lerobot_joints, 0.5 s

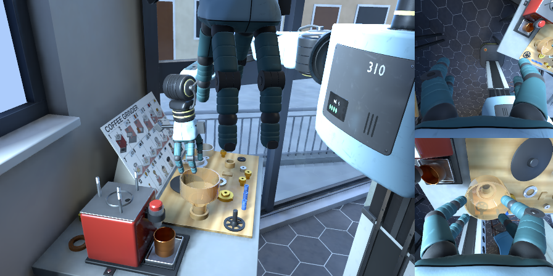R joints 87 76 -105 118 -92 78 -26, 368 -302 188, -13 5 -99, -37 -93 0, 56, tips 19 -36 131, 19 36 131, -19 36 131, -19 -36 131. L joints 142 43 -109 107 -50 97 -30, 383 151 506, 0 0 -100, 0 -100 0, 112, tips 19 66 131, 19 -66 131, -19 -66 131, -19 66 131. Torso joints 786. Base. Camera 460 435 605, -17 -89 -42, -98 17 3
{"right_j1.pos": 86.6, "right_j2.pos": 75.7, "right_j3.pos": -104.5, "right_j4.pos": 118.5, "right_j5.pos": -92.4, "right_j6.pos": 78.2, "right_j7.pos": -25.8, "right_grip.pos": 50, "right_thumb_x.pos": 18.7, "right_thumb_y.pos": -36.2, "right_thumb_z.pos": 131.0, "right_index_x.pos": 18.6, "right_index_y.pos": 36.4, "right_index_z.pos": 131.1, "right_middle_x.pos": -18.6, "right_middle_y.pos": 35.5, "right_middle_z.pos": 131.1, "right_ring_x.pos": -18.6, "right_ring_y.pos": -35.8, "right_ring_z.pos": 130.9, "left_j1.pos": 142.0, "left_j2.pos": 42.6, "left_j3.pos": -109.0, "left_j4.pos": 106.8, "left_j5.pos": -49.6, "left_j6.pos": 97.0, "left_j7.pos": -29.7, "left_grip.pos": 100, "left_thumb_x.pos": 18.6, "left_thumb_y.pos": 66.1, "left_thumb_z.pos": 131.0, "left_index_x.pos": 18.6, "left_index_y.pos": -66.1, "left_index_z.pos": 131.1, "left_middle_x.pos": -18.6, "left_middle_y.pos": -66.1, "left_middle_z.pos": 131.1, "left_ring_x.pos": -18.6, "left_ring_y.pos": 66.1, "left_ring_z.pos": 131.0, "t1.pos": 786.0, "forward.pos": 0.0, "left.pos": 0.0, "turn_left.pos": 0.0}

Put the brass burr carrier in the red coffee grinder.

{"right_j1.pos": 81.9, "right_j2.pos": 103.6, "right_j3.pos": -105.9, "right_j4.pos": 125.6, "right_j5.pos": -100.4, "right_j6.pos": 72.9, "right_j7.pos": -50.9, "right_grip.pos": 50, "right_thumb_x.pos": 18.7, "right_thumb_y.pos": -36.7, "right_thumb_z.pos": 130.8, "right_index_x.pos": 18.6, "right_index_y.pos": 36.7, "right_index_z.pos": 131.1, "right_middle_x.pos": -18.6, "right_middle_y.pos": 36.4, "right_middle_z.pos": 130.9, "right_ring_x.pos": -18.6, "right_ring_y.pos": -35.7, "right_ring_z.pos": 130.8, "left_j1.pos": 141.9, "left_j2.pos": 42.6, "left_j3.pos": -109.1, "left_j4.pos": 106.7, "left_j5.pos": -49.7, "left_j6.pos": 97.0, "left_j7.pos": -29.7, "left_grip.pos": 100, "left_thumb_x.pos": 18.6, "left_thumb_y.pos": 66.1, "left_thumb_z.pos": 131.0, "left_index_x.pos": 18.6, "left_index_y.pos": -66.1, "left_index_z.pos": 131.1, "left_middle_x.pos": -18.6, "left_middle_y.pos": -66.1, "left_middle_z.pos": 131.1, "left_ring_x.pos": -18.6, "left_ring_y.pos": 66.1, "left_ring_z.pos": 131.0, "t1.pos": 786.0, "forward.pos": -0.1, "left.pos": -0.1, "turn_left.pos": 0.0}
